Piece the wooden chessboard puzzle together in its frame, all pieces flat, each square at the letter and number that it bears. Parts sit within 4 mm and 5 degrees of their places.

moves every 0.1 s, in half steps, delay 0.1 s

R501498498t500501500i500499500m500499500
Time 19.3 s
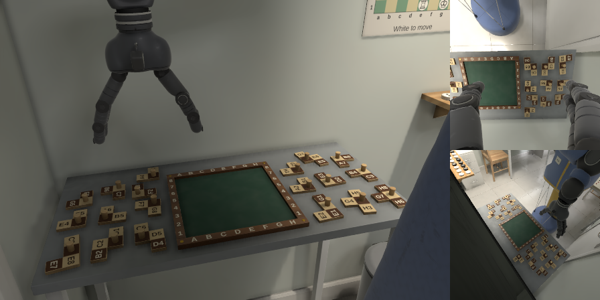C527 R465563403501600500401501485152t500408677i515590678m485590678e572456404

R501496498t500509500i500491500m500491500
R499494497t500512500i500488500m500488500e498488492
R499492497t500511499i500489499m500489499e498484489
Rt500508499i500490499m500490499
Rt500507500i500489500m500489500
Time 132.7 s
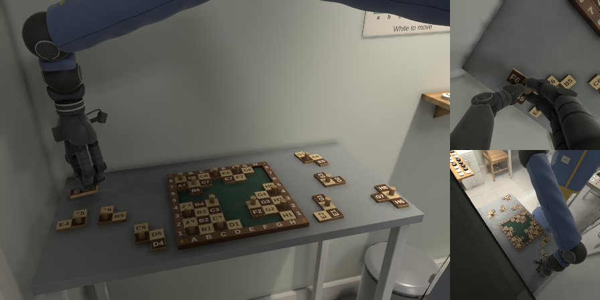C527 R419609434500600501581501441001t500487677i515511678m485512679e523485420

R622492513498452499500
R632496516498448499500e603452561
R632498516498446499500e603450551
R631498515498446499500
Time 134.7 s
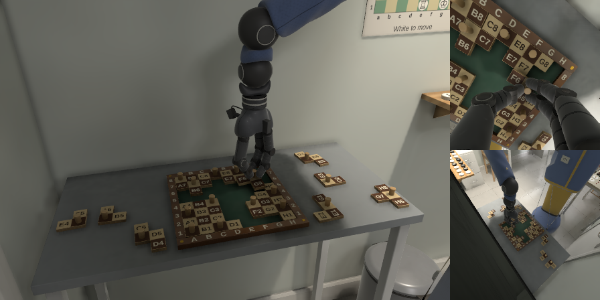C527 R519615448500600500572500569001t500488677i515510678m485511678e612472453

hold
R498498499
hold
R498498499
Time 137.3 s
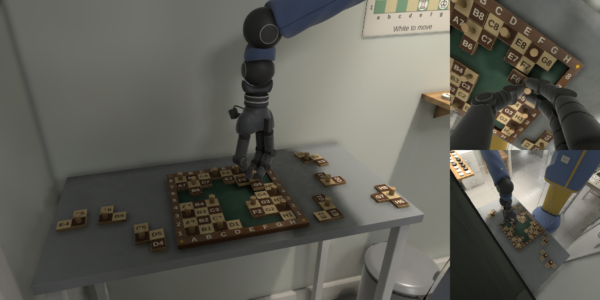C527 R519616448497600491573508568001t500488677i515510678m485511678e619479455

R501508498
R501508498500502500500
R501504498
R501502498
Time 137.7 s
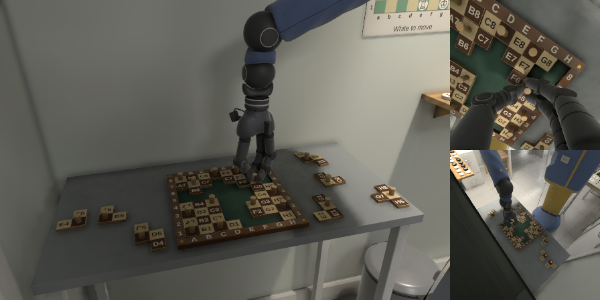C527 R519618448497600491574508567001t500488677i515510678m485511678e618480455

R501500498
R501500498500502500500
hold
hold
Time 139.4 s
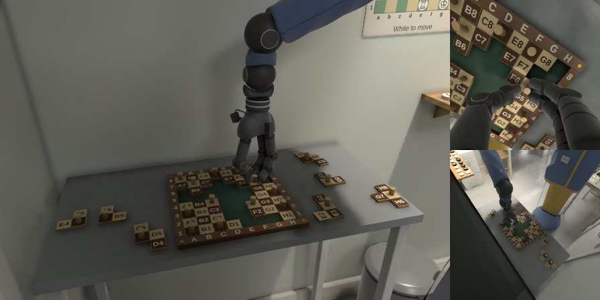C527 R520618448497600491574508566013t500481677i515517678m485517678e619481455

R507462497502504501500
R519460496503514499500t500498500i500503500
R553468497501534498500
R583482499502556497500
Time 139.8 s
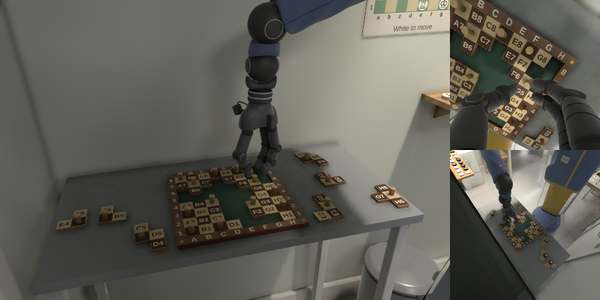C527 R522611448496600493579508561028t500474677i515524678m485525678e627478454

R611492501503574495500e613514488
R625496499503584495500e620516481
R628498498505586493500e622520477
R625498499503584492500e610522474
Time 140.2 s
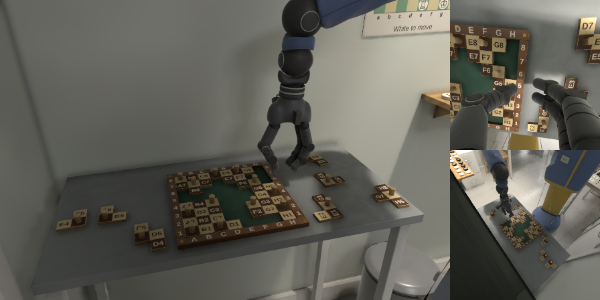C527 R546610449495600498599505511028t500474677i515524678m485525678e652481451

R608504499500574493500e590522475
R586510498500560493500
R552512499499536494500
R523510499499516497500
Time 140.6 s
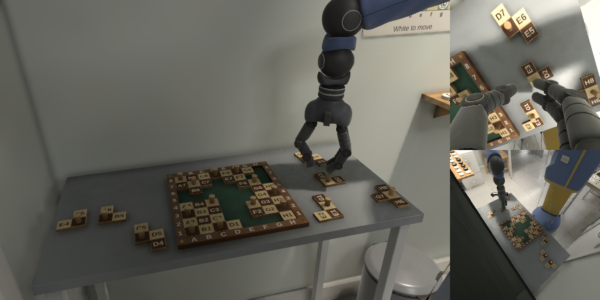C527 R567611449499600500593501463028t500474677i515524678m485525678e668485446

R506506499
hold
R499498497501500498500
hold
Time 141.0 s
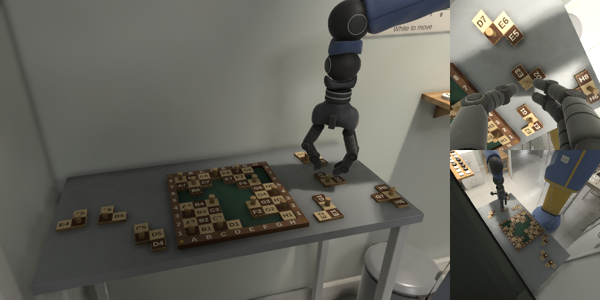C527 R569613449499600500591501459028t500474677i515524678m485525678e669485446

hold
hold
R501506496t500506500i500495500m500495500
R501514496
R501522496t500506500i500495500m500495500
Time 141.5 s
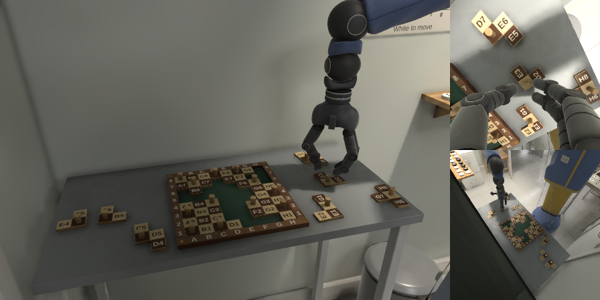C527 R569613449500600500591500459026t500475677i515524678m485524678e668486446

R499524497t500506500i500495500m500495500
R499518497t500505500i500495500m500495500
R498512499t500505500i500495500m500495500
Rt500505500i500494500m500495500
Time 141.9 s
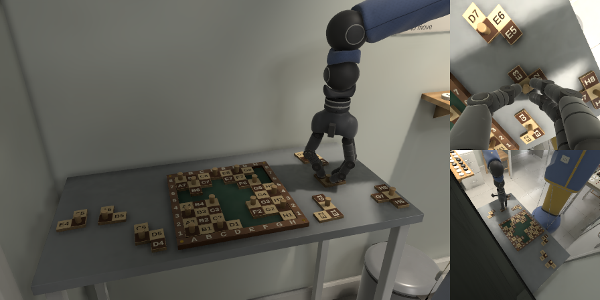C527 R569619449500600500591500459010t500484677i515516678m485517678e667489447

R499500497t500505500i500494500m500495500
Rt500506500i500494500m500495500
Rt500500499i500494500m500499500
Rt500503499i500498499m500497499
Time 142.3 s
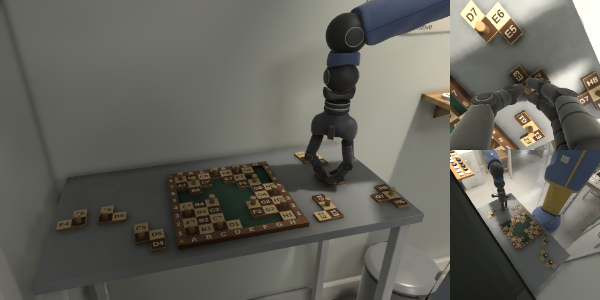C527 R569619449500600500591500459002t500488678i515511679m485513679e667489447

Rt500503498
Rt500505499m500496499
Ri500498499
R499494497
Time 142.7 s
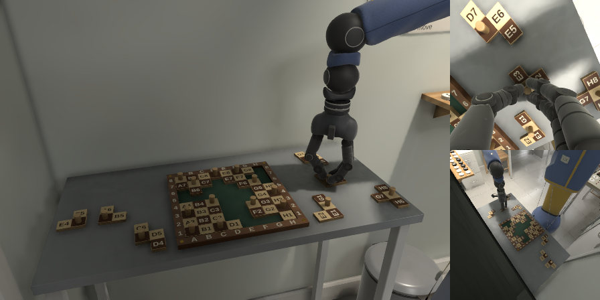C527 R569620449500600500591500459001t500488677i515511678m485513679e667489447

R499484497
R499472497e503486495
R495458494500502500500
R484448491500510500500
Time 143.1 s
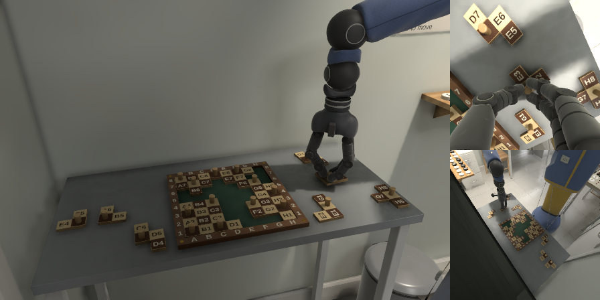C527 R569617449500600500591500459001t500488677i515511678m485512679e668487447

R458454481500528500500
R428468470498548499500e432480521
R404484460498564499500e402484530
R392494455498572499500e389492531
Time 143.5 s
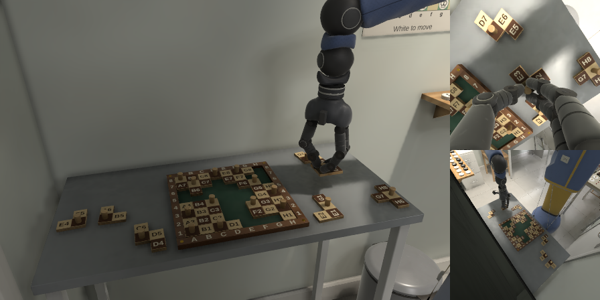C527 R558608445500600500578500438001t500488677i515511678m485512679e655481450

R390498451500576500500e389500528
R390496451499578502500e386502521
R389496450499578502500e384504517
R386496451499578502500
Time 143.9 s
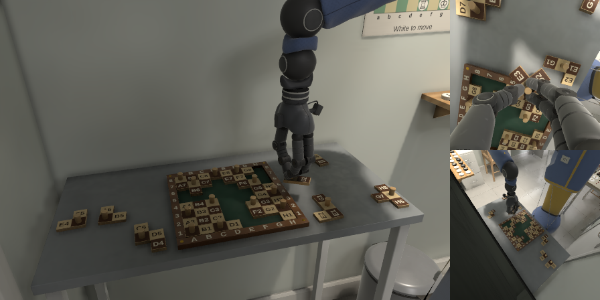C527 R536608435501600500534500406001t500488677i515511678m485512679e629480455

R386498451499578502500
R386500451499578502500e386518504
R392504452499576502500e389518499
R416512464499558502500
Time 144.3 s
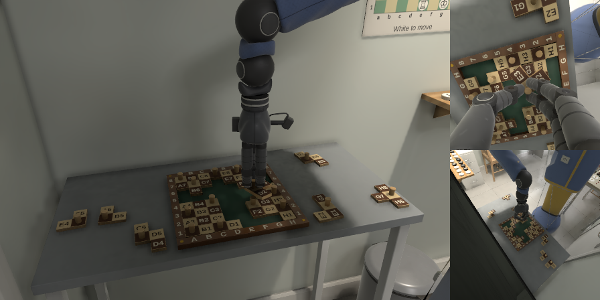C527 R512609425501600500478500402001t500488677i515511678m485512679e604483455

R450524478501536503500
R479526488502518501500
R495522494
R498512499
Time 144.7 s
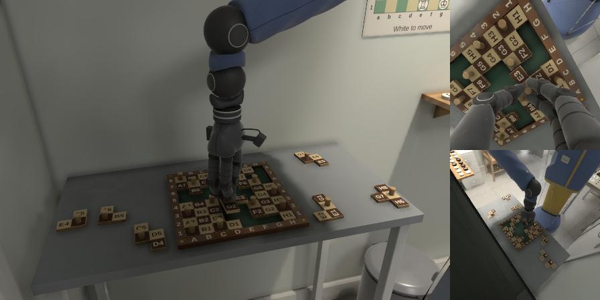C527 R502614421501600500456501410001t500488677i515511678m485512679e595488455

hold
hold
hold
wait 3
R501498498504504498500
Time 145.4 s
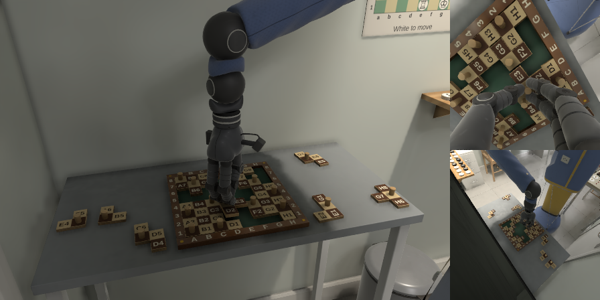C527 R502615421500600500456500410001t500488677i515511678m485512679e596488455

R503498499506508495500
R501498498
R499500497
R499502497
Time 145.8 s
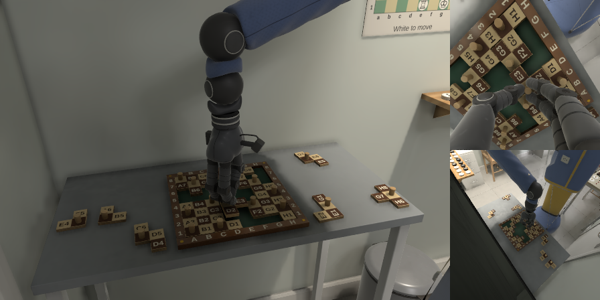C527 R503615421503600503453504412001t500488677i515511678m485512679e593488455

R501504498
R501506498
R499510497
R498508496
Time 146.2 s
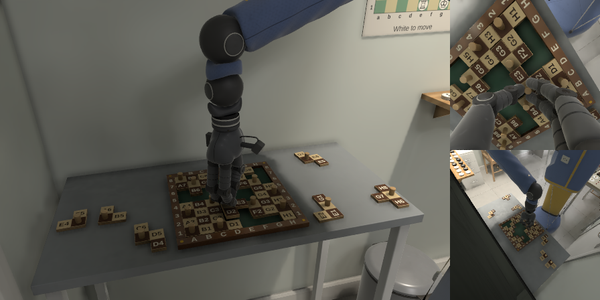C527 R503616422503600503453504412001t500488677i515511678m485512679e593488455

R499506494500502500500
R501504496
R501502496
hold
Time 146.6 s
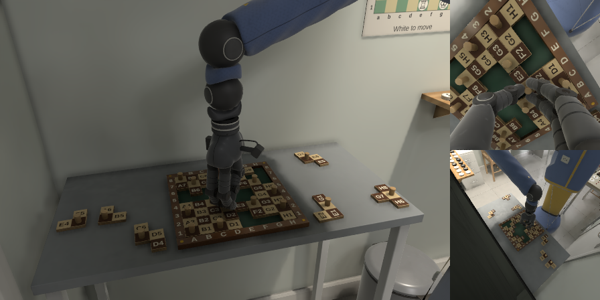C527 R503618421503600503452504412001t500489677i515511678m485512679e592490455

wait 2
R499498497t500502499i500498499m500498499
Rt500499499i500501499m500500499
Rt500495499i500505499m500503499
Rt500494500i500506500m500504500
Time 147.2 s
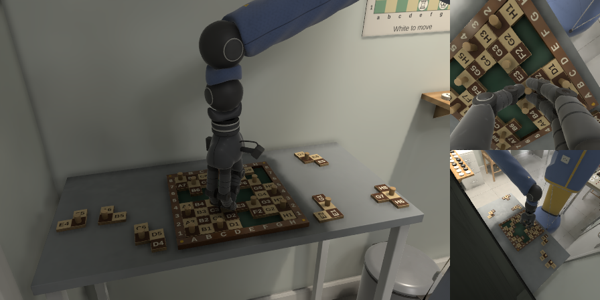C527 R503618421503600503452504412002t500488677i515511678m485513679e592490455

Rt500494500m500504500
Rt500497500
hold
hold
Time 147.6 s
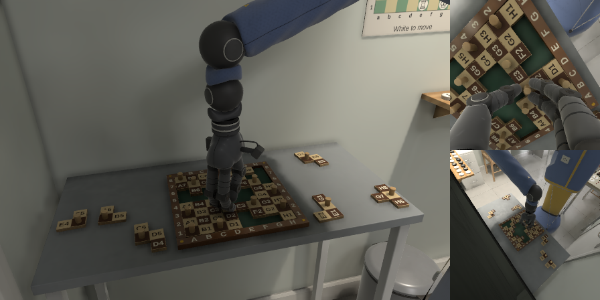C527 R503618421503600503452504412013t500482677i515517678m485517678e592490455

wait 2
R499486497t500492500i500508500m500508500
R499474497
R492464497501498498500t500494500m500506500e496474495
R479460495500490500500e479450485
R449466494500474500500e453436477
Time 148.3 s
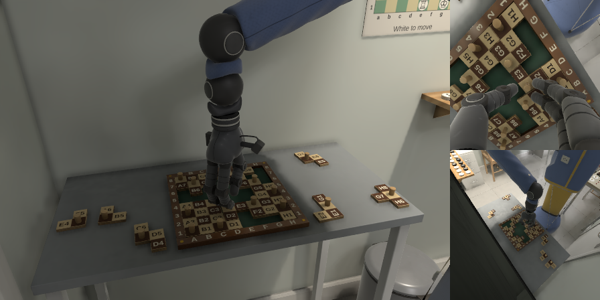C527 R502613421503600503453504412027t500474677i515524678m485524678e591484453

R420478493500458500500e428458475
R394492488500444500500e409484474
R379496489499436502500e398496469
R374496489499432502500
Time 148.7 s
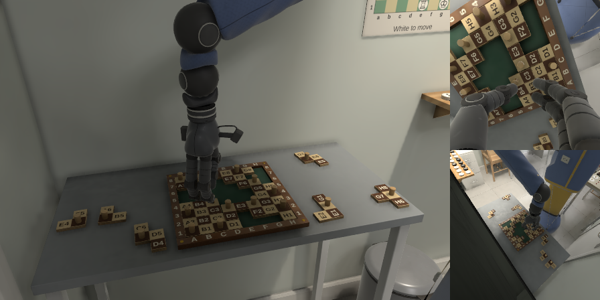C527 R484610419502600503484503401028t500474677i515525678m485524678e572477447

R373496488499430502500e402514466
R374496489499432502500e401516461
R374498489499432502500e399508452
R373498488499432502500e394502442
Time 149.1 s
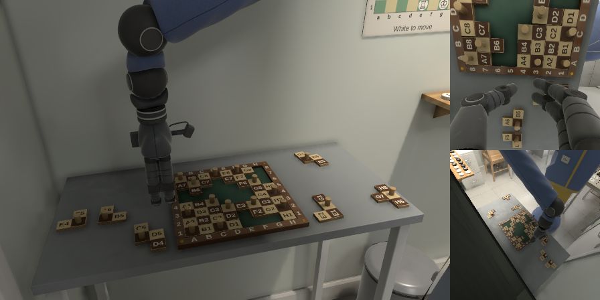C527 R458610418501600501533501406028t500474677i515525678m485524678e550478437

R377498488501434503500e396500436
R393504490501442503500e408506439
R414508492501452503500
R449512496501472503500
